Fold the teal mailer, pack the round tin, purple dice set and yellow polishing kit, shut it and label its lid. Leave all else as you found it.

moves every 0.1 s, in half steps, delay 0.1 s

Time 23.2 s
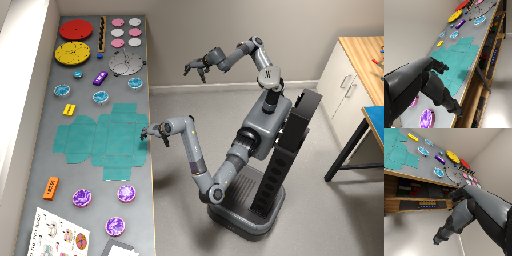C552 R525844613500600500414500552096t517487622i529606624m506607625r482607621e609825661 L479843502501600500586499449096t517513622i529394623m506393625r482393621e544854437

hold
R500496500 L500496500
R500488500e500488500 L500488500e500488500
R500478500e500476500 L500478500e500478500
R502468500e500466500 L502468500e500468500
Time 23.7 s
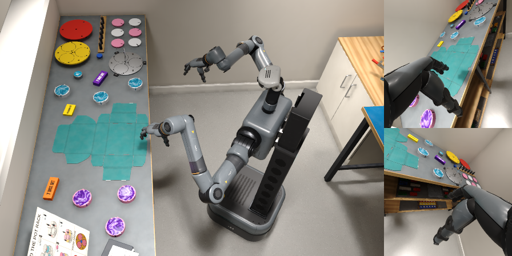C552 R525842613500600500414500552096t517487622i529606624m506607625r482607621e609824661 L479841502501600500586499449096t517513622i529394623m506393625r482393621e544852438

R502458500e500460500 L502458500e500460500
R500450500e498454500 L500448500e498452500
R500446500e499452498 L500446500e498448501
R500454500e500456500 L500454500e500456500
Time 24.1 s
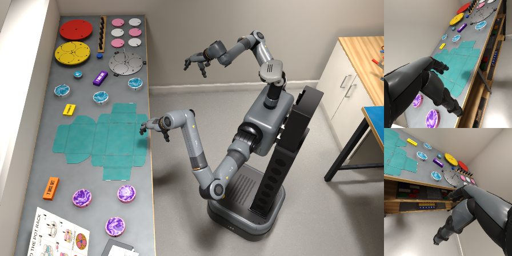C552 R525832613500600500414500552096t517487622i529606624m506607625r482607621e609815661 L479831502501600500586499449096t517513622i529394623m506393625r482393621e543844438

R500456500e500458500 L500458500e500458500
R500458500e500458500 L500458500e500458500
R500460500e500460500 L500460500e500460500
R500460500e500462500 L500460500e500460500
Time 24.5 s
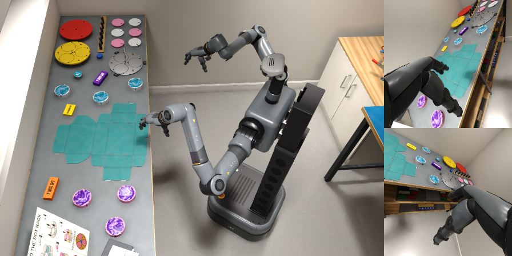C552 R525822613500600500414500552096t517487622i529606624m506607625r482607621e609805660 L479821502501600500586499449096t517513622i529394623m506393625r482393621e543834438

R500460500e500462500 L500460500e500462500
R500462500e500462500 L500462500e500462500
R500466500e500464500 L502466500e502464500
R500466500e500464500 L502466500e502466500
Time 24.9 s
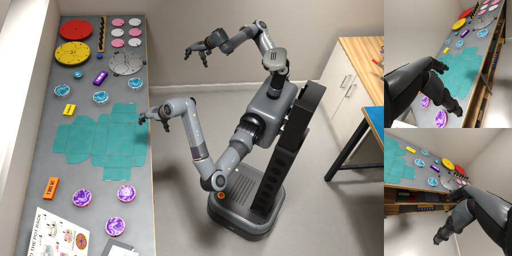C552 R525814613500600500414500552096t517487622i529606624m506607625r482607621e609797660 L479813502501600500586499449096t517513622i529394623m506393625r482393621e543825438

R502462500e500462500 L500462500e500464500
R502460500e500460500 L500460500e500460500
R500460500e500458500 L500458500e500458500
R500458500e500458500 L500458500e500458500
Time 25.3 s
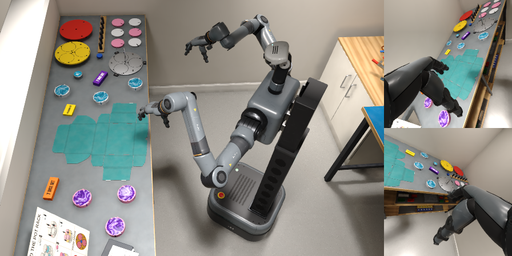C552 R525804613500600500414500552096t517487622i529606624m506607625r482607621e609787661 L479804502501600500586499449096t517513622i529394623m506393625r482393621e543815438

R500458500e500458500 L500458500e500458500
R500458500e500458500 L500458500e500458500
R500462500e500460500 L500464500e502462500
R500472500e501464502 L500472500e504470499
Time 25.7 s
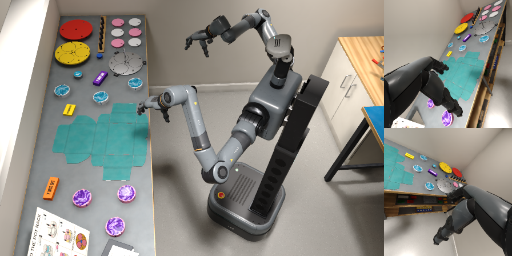C552 R525796613500600500414500552096t517487622i529606624m506607625r482607621e609780661 L479796502501600500586499449096t517513622i529394623m506393625r482393621e543808438

R500484500e501478502 L502484500e502482499
hold
hold
R500498500
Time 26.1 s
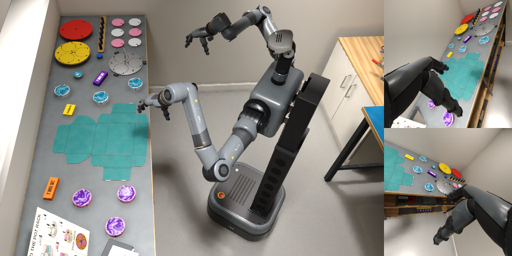C552 R525794613500600500414500552096t517487622i529606623m506607625r482607621e609775661 L479793502501600500586499449096t517513622i529394623m506393625r482393621e544804437

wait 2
L500498500
R500502500500498500500
R498510501498496500500
R496518501497492497500e499524506
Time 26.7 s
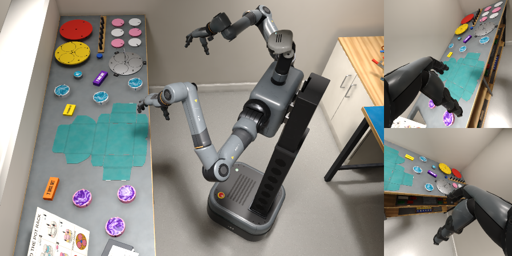C552 R525794613500600500414500551096t517487622i529606623m506607625r482607621e609775661 L479793502501600500586499449096t517513622i529394623m506393625r482393621e544803437

R494524501497486497500e498534508
R491532502496482499500e500542508
R491540504494480499500e502550509
R492546506492478498500e506562510
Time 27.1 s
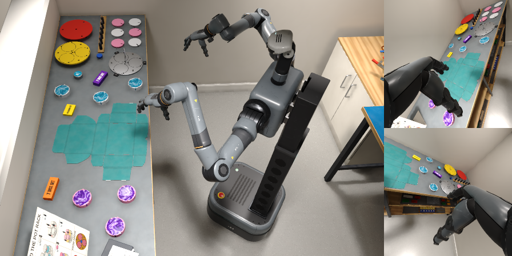C552 R523799613501600497410502543096t517487622i529606623m506607625r482607621e609781662 L479793502501600500586499449096t517513622i529394623m506393625r482393621e544803438

R491550510492476500500e512564509
R493556513491474502500e519574507
R494558515491474504500e523582506
R495562519492476506500e527588500
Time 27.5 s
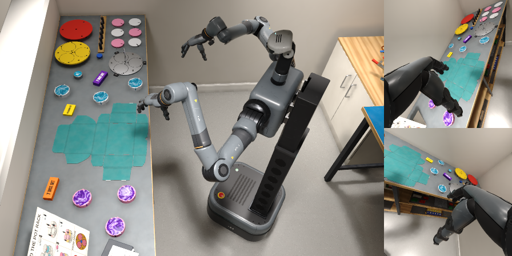C552 R521810615503600492403505525096t517487622i529606623m506607625r482607621e611796664 L479793502501600500586499449096t517513622i529394623m506393625r482393621e544803437

R498564524494478509500e537586499
R503566530493478511500e547582495
R508568537495482511500e554582490
R513568542499484512500e556582482
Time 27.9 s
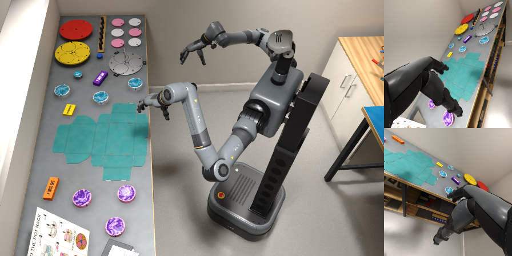C552 R521826621498599486400499506096t517487622i529606623m506607625r482607621e622819663 L479793502501600500586499449096t517513622i529394623m506393625r482393621e544803438

R516568545501488513500e559578477
R519568548503490513500e563568476
R525568549505492512500e566560473
R529564550508496510500e565552470
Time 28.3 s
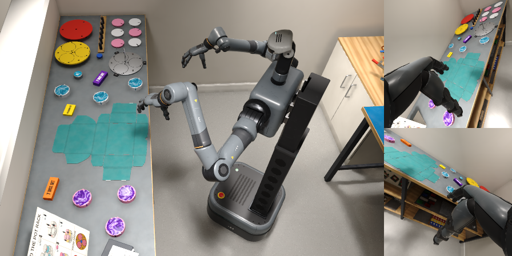C552 R524839629491599486401490497096t517487622i529606623m506607625r482607621e632831659 L479793502501600500586499449096t517513622i529394623m506393625r482393621e544803438

R533558549508498510500e563544470
R534554545508500508500e558536471
R533550543509500506500e552528471
R530542538509500504500e545522474
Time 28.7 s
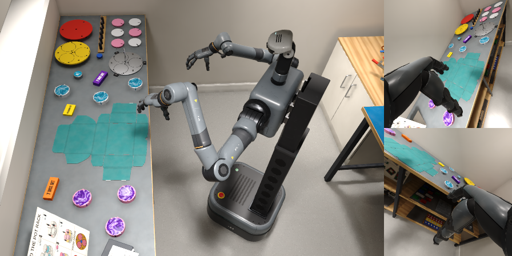C552 R532854641483598492402483494096t517487622i529606623m506607625r482607621e649842651 L479793502501600500586499449096t517513622i529394623m506393625r482393621e544803438

R528534529510500502500e536516478
R523526522508502502500e529512482
R517518516e519508488
R508510508
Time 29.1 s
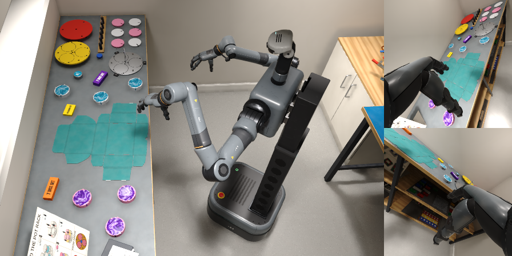C552 R537860647481598498402481493096t517487622i529606623m506607625r482607621e655845648 L479793502501600500586499449096t517513622i529394623m506393625r482393621e544803438

hold
hold
hold
L498504500
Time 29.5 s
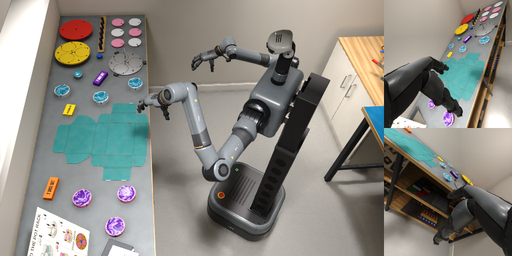C552 R538861648481598498402481493096t517487622i529606623m506607625r482607621e656845647 L479793502501600500586499449096t517513622i529394623m506393625r482393621e544803437

L493516504500502500500
L483536510502504500500e497520505
L473560518502506499500e496536507
L466582529502510499500e495546511
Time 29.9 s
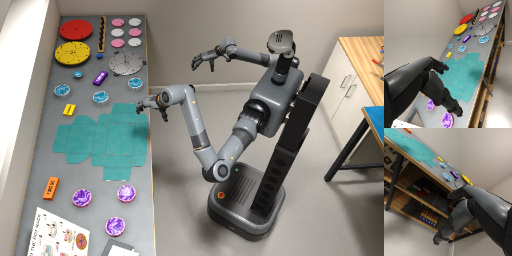C552 R538861648481598498402481493096t517487622i529606623m506607625r482607621e656845647 L477798503501600501585500447096t517513622i529394623m506393625r482393621e544806438

L467602542502512500500e496556516
L472618557503516503500e497566520
L482628574503522505500e500574525
L495630589505526505500e501574531
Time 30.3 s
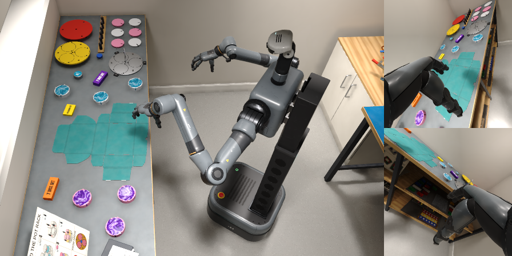C552 R538861648481598498402481493096t517487622i529606623m506607625r482607621e656845647 L470822514501600502579501438096t517513622i529394623m506393625r482393621e543817441

L512626606507530506500e502572535
L528618614508532508500e505570538
L542602617510534511500e507566541
L553584615510532511500e509560541
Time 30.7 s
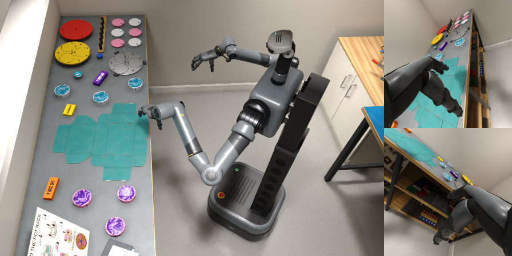C552 R538861648481598498402481493096t517487622i529606623m506607625r482607621e656845647 L474848537498600507562507422096t517513622i529394623m506393625r482393621e543832449

L557566606510530509500e508550537
L554548591510526509500e507538530
L545532568508520508500e509530523
L531518544507512506500
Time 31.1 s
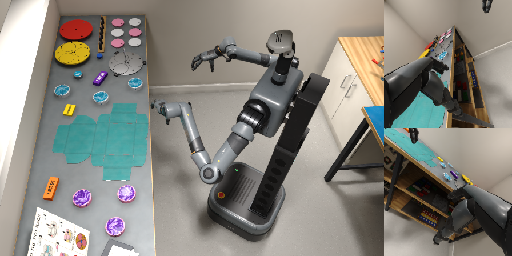C552 R538861648481598498402481493096t517487622i529606623m506607625r482607621e656845647 L485861559493599515544516411096t517513622i529394623m506393625r482393621e544843457

L514506520
hold
hold
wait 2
B501500501
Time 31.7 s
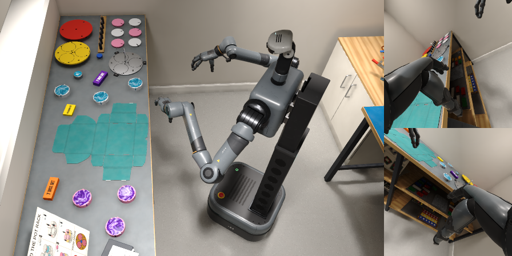C552 R538861648481598498402481493096t517487622i529606623m506607625r482607621e656845647 L488863563492598517540519410096t517513622i529394623m506393625r482393621e545846459

B509500505
B523500514
L495504503 B538501523
R488506505500500498500 L489508504 B550501530
